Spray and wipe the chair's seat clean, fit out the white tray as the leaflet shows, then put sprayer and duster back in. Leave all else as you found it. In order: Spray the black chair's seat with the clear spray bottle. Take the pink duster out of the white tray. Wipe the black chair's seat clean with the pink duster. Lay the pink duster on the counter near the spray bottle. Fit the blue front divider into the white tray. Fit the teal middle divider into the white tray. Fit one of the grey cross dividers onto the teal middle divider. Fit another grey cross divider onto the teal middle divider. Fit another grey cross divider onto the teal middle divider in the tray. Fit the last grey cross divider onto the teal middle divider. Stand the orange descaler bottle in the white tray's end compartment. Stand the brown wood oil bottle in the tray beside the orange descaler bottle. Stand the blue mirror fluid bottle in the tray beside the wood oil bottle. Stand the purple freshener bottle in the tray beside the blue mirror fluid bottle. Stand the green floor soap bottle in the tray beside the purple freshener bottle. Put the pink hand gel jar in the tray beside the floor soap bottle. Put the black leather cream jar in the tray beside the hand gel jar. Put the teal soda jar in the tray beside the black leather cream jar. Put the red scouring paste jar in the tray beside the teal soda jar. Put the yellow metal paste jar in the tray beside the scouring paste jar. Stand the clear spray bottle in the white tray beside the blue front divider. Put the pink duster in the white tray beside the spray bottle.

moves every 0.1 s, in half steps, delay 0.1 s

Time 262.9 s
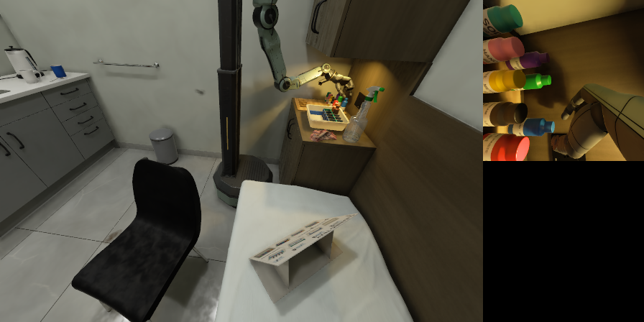C539 R703607591539569439591483538023t520527649i520585650m508552589r486548580e575588582

R498512498502500502500t499503500i500496500
R498524498t499505500i500494500
R500528498
R500524500t500504500i500494500
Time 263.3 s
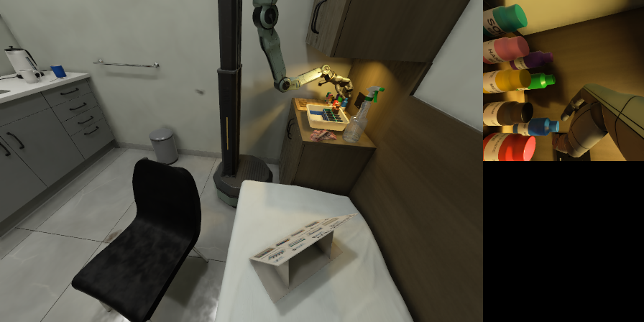C539 R702610591538570440591483538018t519530649i520581650m508552589r486548580e574588582

R500516500t501504500i501494500
R498510500t500504500i501494500
Rt500504500i501494500
R500502500t500504500i501494500
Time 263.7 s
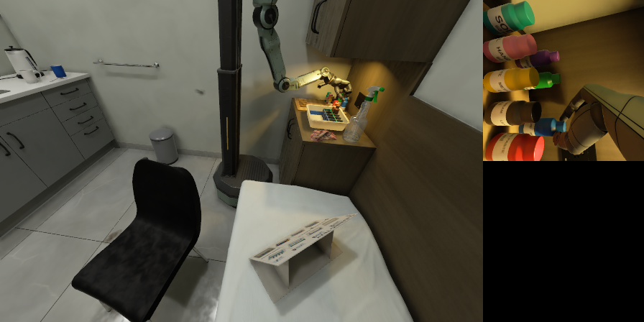C539 R702613591538570440591483538010t519535649i521575650m508553589r486548580e574588582

Rt500502499i500496499
R500500500t501508498i501491497m500500498r500501498
Rt502513496i502486495m500500496r500500496
Rt502516496i503486495
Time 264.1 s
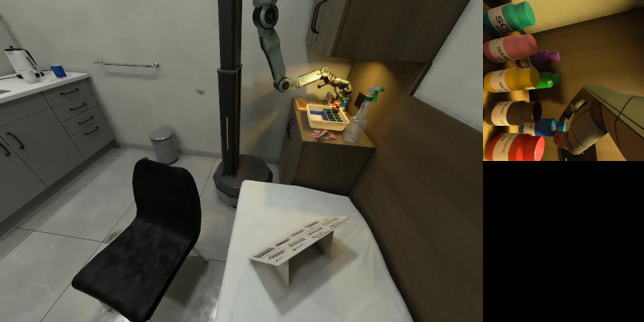C539 R702613591538570440591483538008t519535649i521572650m508553588r486549578e574588582

Ri503485495m500500496r500500497
Rt502516496m500500496r500500497
R500496500m500500496r500500497
R500478500m500500496r500501497
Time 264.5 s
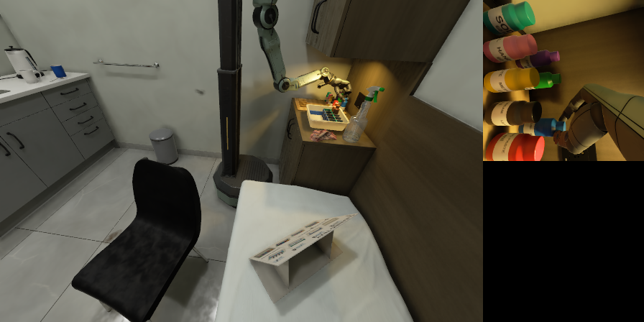C539 R702613591538570440591483538007t519536649i522572650m508553583r486549574e574588582

R500460498m500500496r500501497
R496460491
R490468478500502498500i501486495m500500497r500501497
R479472455495504497500
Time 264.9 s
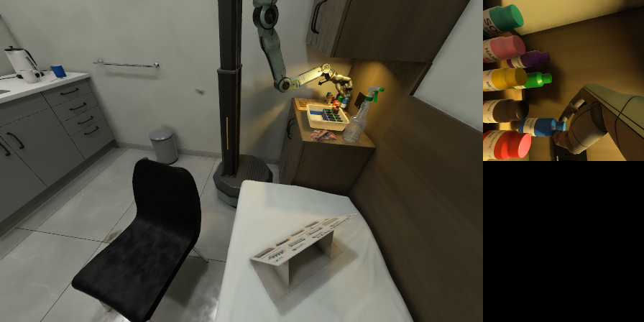C539 R702606590539570440591483538007t520536649i522572650m508553578r486549571e574588582

R471472434493504495500m500501498r500501498
R464470415492506491500r500501498
R458466406490508490500
R453466403490512492500
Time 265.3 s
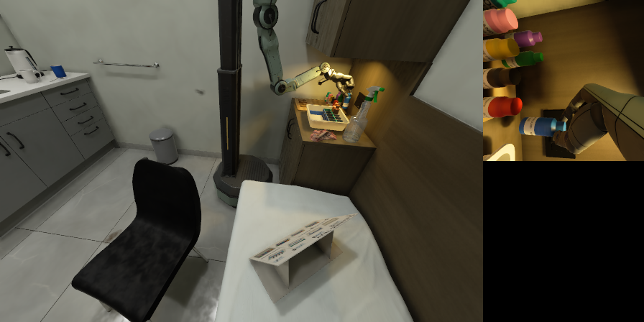C539 R695600574540565435591480536008t520536649i521572650m508554576r486551568e568592577

R452468405493516495500
R449472410496518499500
R444476419500520502500
R443488435505522505500
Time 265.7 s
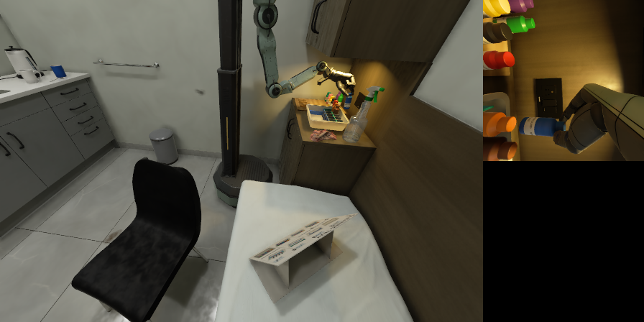C539 R683593553534562429594478526008t520536649i521572650m508554576r486551567e558595571

R448500453509522506500
R458510469512520508500
R468520484512514508500
R482534493507508505500
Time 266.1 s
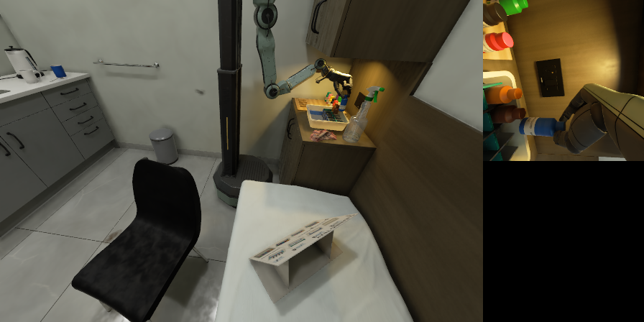C539 R672593544521568430598481511008t520536649i521572650m508554576r486551567e554596569

R493538497503504504500
R498526500500502502500
hold
hold
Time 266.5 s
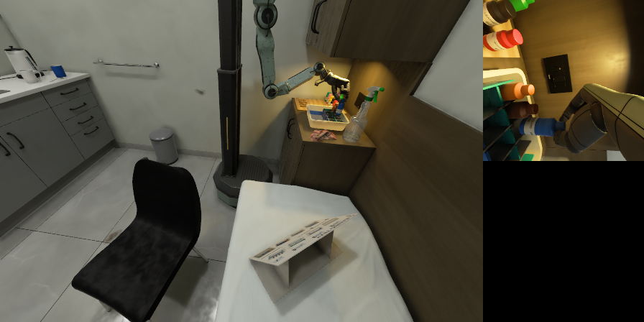C539 R670600543518570431598483508008t520536649i521572650m508554576r486551567e552596569

hold
R500500498501500506500
R502506498502500510500
R502522500
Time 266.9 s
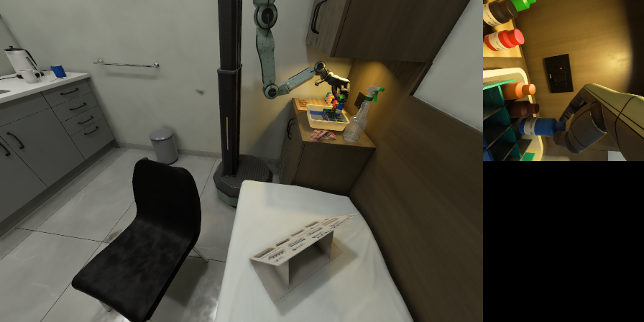C539 R670600543516571431599485508008t520536649i521572650m508554576r486551567e553596569

R500538500
R498544500
R500542500
R500538500
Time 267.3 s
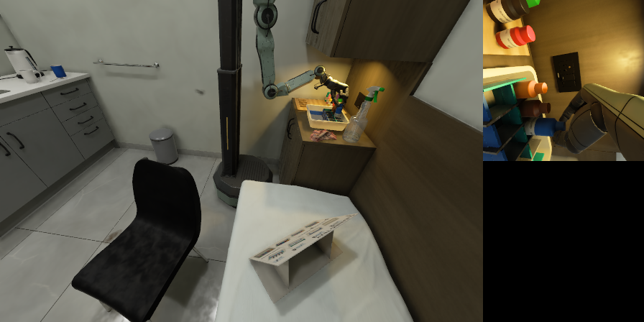C539 R670608543514571432599487507008t520536649i521572650m508554576r486551567e552597568

R500532500
R500518500
hold
hold
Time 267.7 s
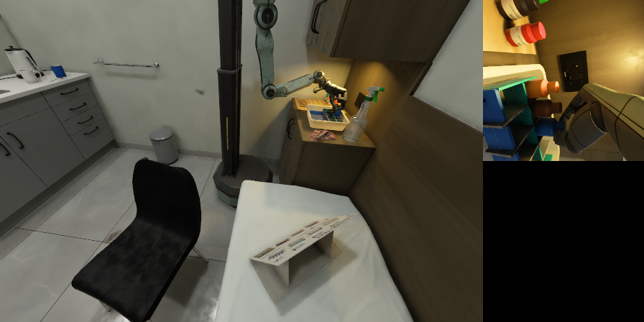C539 R670614543515571432599487507008t520536649i521572650m508554576r486551567e550597568

R498498500t502512497i502490497
Rt501504499i501496499
Rt500499500i500501500
hold
Rt499499500
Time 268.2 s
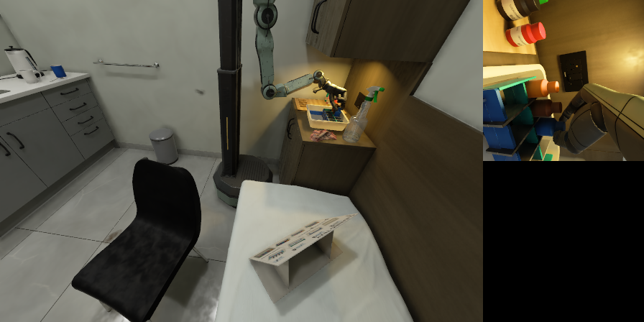C539 R670614543515572432599487507010t520535649i522573650m508554576r486551567e549597568

R500494500i500501500
R500472500t500497500i500503500
R500448500t500494500i499509500m500499503r500499504
R501444506t500492500i498511500m500497505r500498507
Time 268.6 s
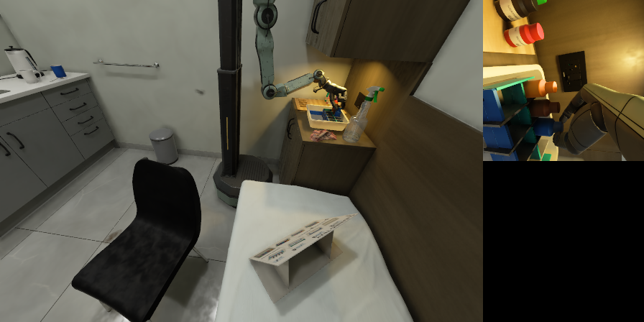C539 R670611543515571432599487508012t519533649i521575650m508554576r486551567e550597568

R505452517500498502500t500495500m500499509r500497508
R515462538498492500500t500499500i499504500m500500507r500499507
R526468562498488500500m500501507r500500505
R535474587500484500500m500500503r500500504
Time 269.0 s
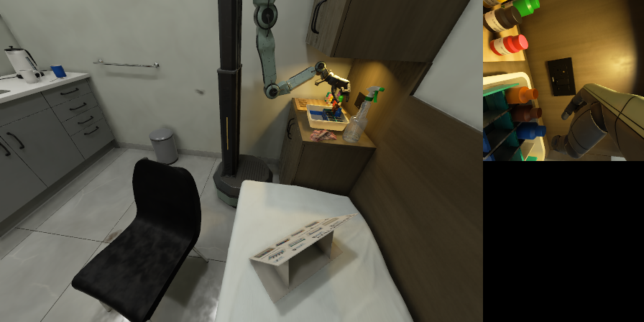C539 R672601547517571432599487510023t519526649i519586650m508552584r486548576e555596569

R540478604500480498500m499500503
R543486612500478498500
R544490614502478498500
R543494612502478498500m500501501
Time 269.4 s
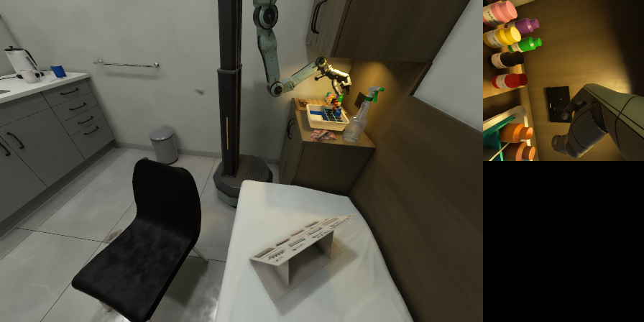C539 R681596569527570434596486524023t519527649i520586650m508552588r487548580e562593575

R545496612502478498500
R545498612502478498500
R545500612502478498500
R543504612502478498500
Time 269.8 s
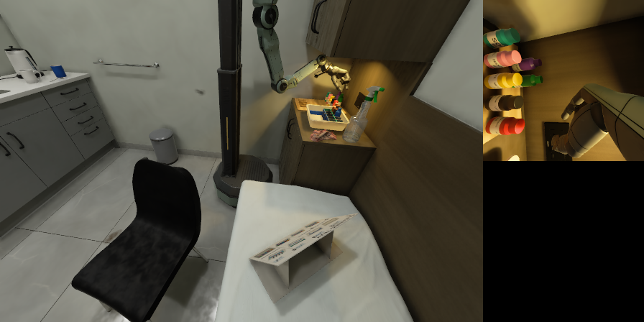C539 R691595594538570439591485539023t519527649i520586650m508553589r487548580e571590583

R543508610502478498500
R542514606502478498500
R541520598502478498500
R530526576504484499500
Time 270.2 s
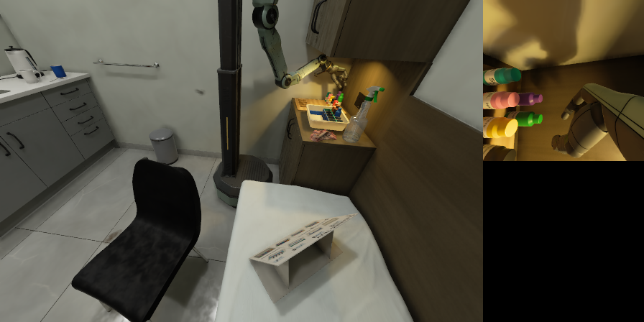C539 R701596619547569446583484553023t519527649i520586650m508553589r487548580e578584592

R519532549504488499500
R511540524
R503544507
R500530500
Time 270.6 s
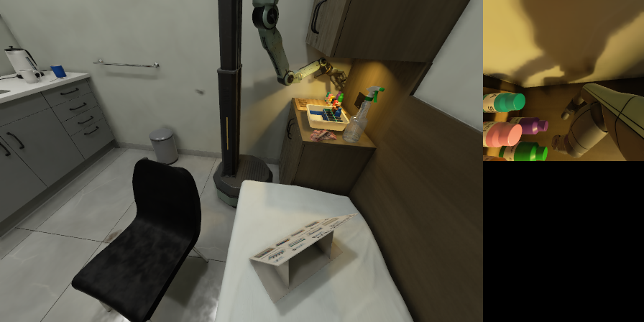C539 R707603632552570451578484560023t519527649i520586650m508553589r487548580e582581596

hold
hold
hold
hold
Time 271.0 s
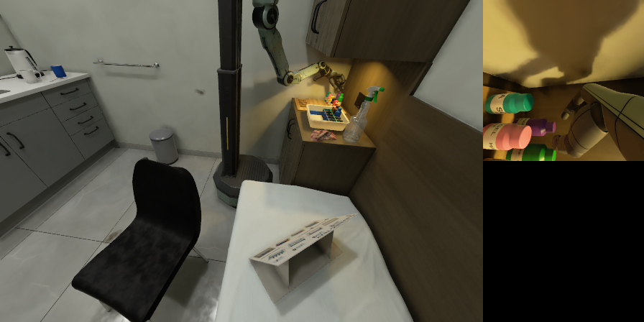C539 R707607632552570451578483560023t519527649i520586650m508553589r487548580e581581595

R504512497t500502500i500497500
R506522497t500506500i501494500
R504524497i501494500
R500522498t500505500i501494500
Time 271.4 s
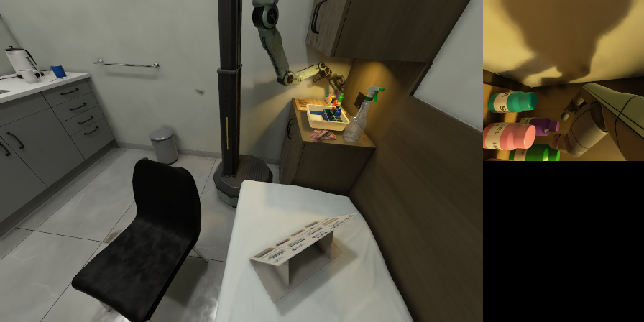C539 R707610631552570451578483560018t520531649i520582650m508553589r487548580e581581595

R498518500t500505500i500494500
R500510500t500504500i500494500
Rt500504500i501494500
R500500500t500505500i500498500
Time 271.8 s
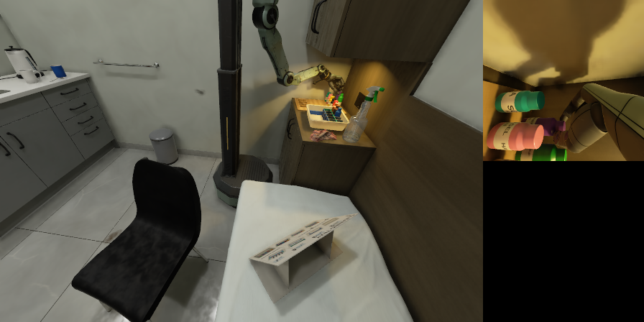C539 R707613631552570451578483560009t520536649i521576651m508553589r487548580e581581595

Rt500504499i501495499
Rt501509497i501490497m500500497r500501497
Rt501514495i502484494m500500496r500500496
Rt501515495
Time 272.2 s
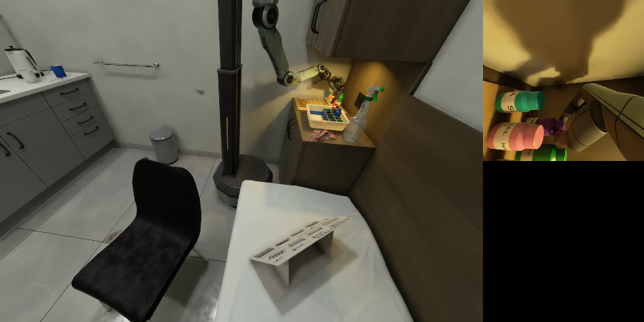C539 R707613631553570451578483560007t520537649i521574650m508553588r486549578e581581595

Rt502516495i503484495m500500496r500500497
Ri502485496m500500496r500500497
R500494500r500500497
R500470500m500500496r500501497
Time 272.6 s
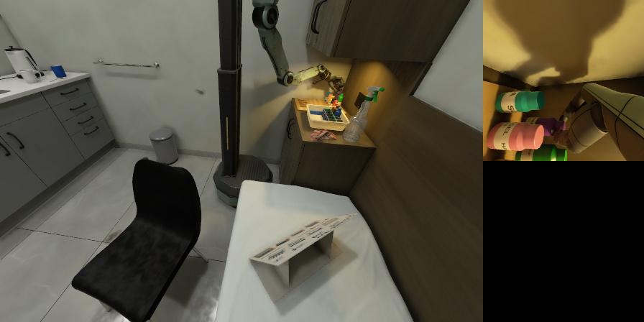C539 R707613631552570451578483560007t520538648i521574650m508553583r487549574e581581595

R498442498500500498500r500501497
R491422498499500496500m500500496r500501497
R482414493501502496500
R471420487500506492500m500500497r500501497
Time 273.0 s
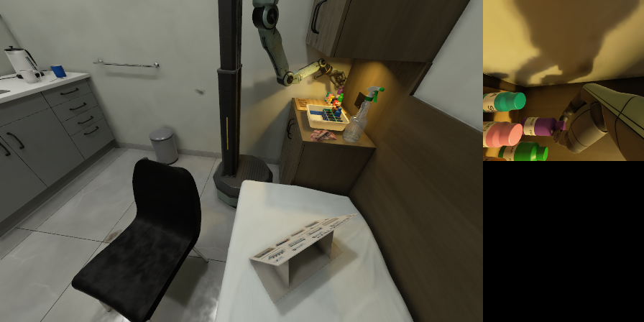C539 R706600631554569451578481560007t520538648i521574650m508553579r486550570e581581595

R461432479500510488500
R447444467501514486500
R434454453499518486500
R423466437497522484500
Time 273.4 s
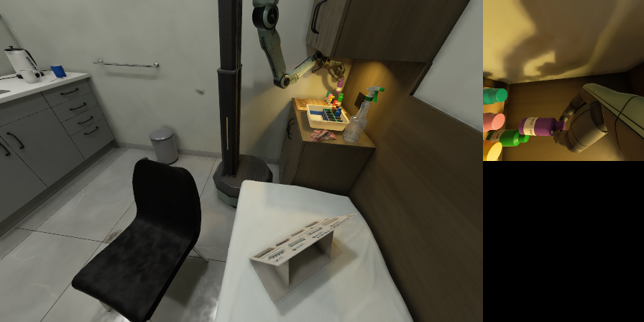C539 R696585625556565448580473554007t520538648i521574650m508553577r486551568e575585593

R419474424497524484500
R421482413497524486500
R424488406496524491500
R429496401495524495500
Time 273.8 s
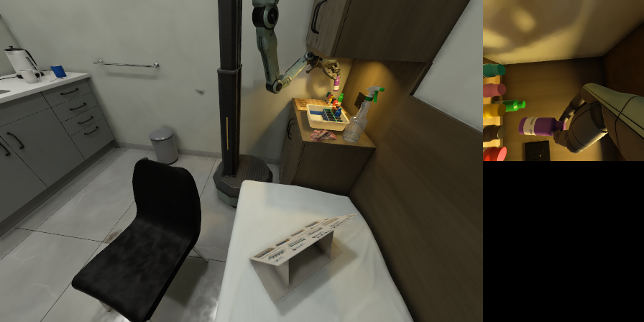C539 R679580608554558439584465541007t520538648i521574650m508553577r486551568e561592586

R436500398493524497500
R443502393496522499500
R451504389496522503500
R458504386497520507500
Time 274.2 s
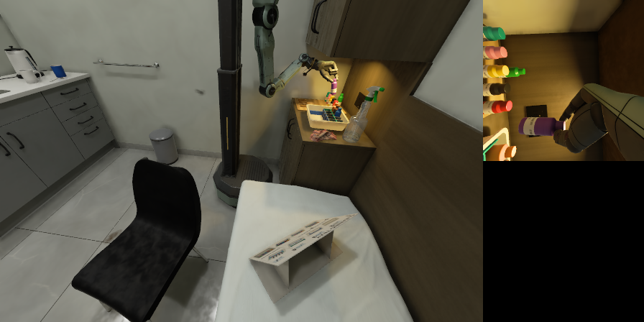C539 R665579585544556430589464528007t520538648i521574650m508553577r486551568e548597576

R466506382500518508500
R480510380502518510500
R492514381502516512500
R507518387505512513500
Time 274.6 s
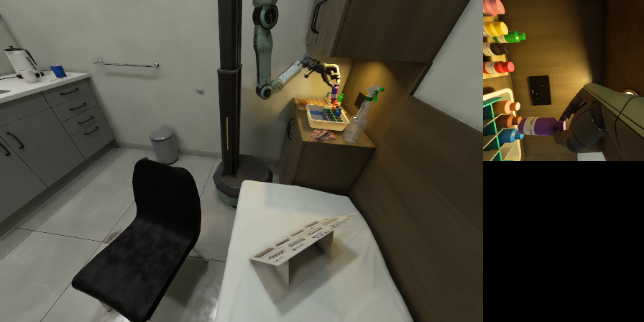C539 R658581559531559425594470516007t520538648i521574650m508553577r486551568e542598570

R519520395507508513500
R532526411508506513500
R539532428508504511500
R541538450508500509500
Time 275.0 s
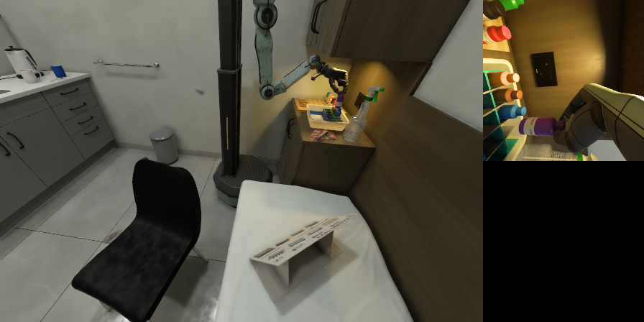C539 R662587537521566428597479509007t520538648i521574650m508553577r486551568e546597568

R535544469507498505500
R521550484505500503500
R509552494
R502532500
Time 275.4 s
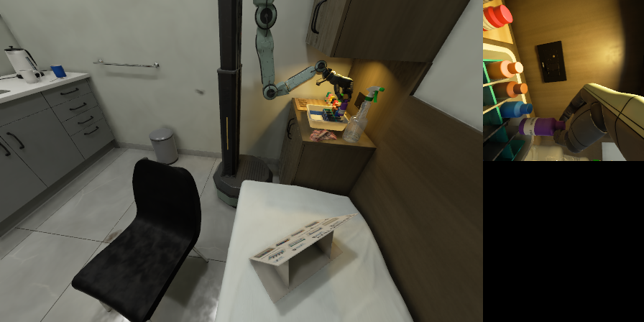C539 R668597531518570431598483508007t520538648i521574650m508553577r486551568e551597566

hold
R500500502
hold
R500500500
